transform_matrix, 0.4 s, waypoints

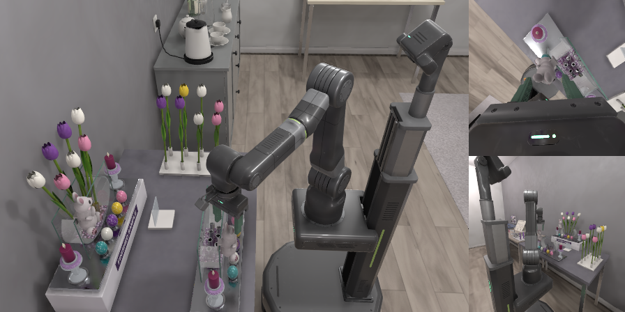R 400 322 276, 0 1 -100, 81 -58 -1, 62. Base. Camera 329 1035 1123, 5 -77 -64, -100 -6 -1
matrix: 0.582 0.813 -0.003 0.400 0.813 -0.582 0.005 0.322 0.002 -0.006 -1.000 0.276; gripper: 0.062
base: 0.000 0.000 0.000

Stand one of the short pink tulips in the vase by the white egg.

matrix: 0.649 0.761 0.028 0.407 0.760 -0.649 0.013 0.279 0.029 0.013 -1.000 0.343
